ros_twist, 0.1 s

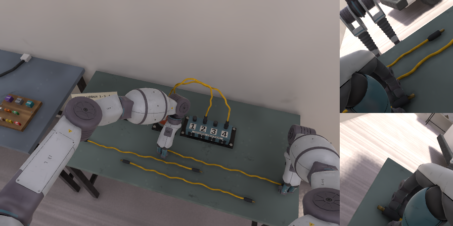R 647 -533 21, -1 1 -100, -100 4 1, 20, tips 22 38 153, 34 78 155, 9 79 155. L 666 26 20, 0 1 -100, 100 -4 0, 20, tips 22 -38 153, 34 -78 155, 9 -79 154. Camera 143 -172 1149, 53 17 -83, 29 -96 -2

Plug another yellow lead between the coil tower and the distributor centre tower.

right_twist: {linear: {x: 0.001, y: -0.003, z: 0.011}, angular: {x: 0.00, y: 0.00, z: 0.00}}
right_gripper: {position: 0.021}
right_thumb: {thumb_x: 0.000, thumb_y: 0.000, thumb_z: 0.000}
right_index: {index_x: 0.000, index_y: 0.000, index_z: 0.000}
right_middle: {middle_x: 0.000, middle_y: 0.000, middle_z: 0.000}
left_twist: {linear: {x: 0.000, y: -0.001, z: 0.000}, angular: {x: 0.00, y: 0.00, z: 0.00}}
left_gripper: {position: 0.021}
left_thumb: {thumb_x: 0.000, thumb_y: 0.000, thumb_z: 0.000}
left_index: {index_x: 0.000, index_y: 0.000, index_z: 0.000}
left_middle: {middle_x: 0.000, middle_y: 0.000, middle_z: 0.000}
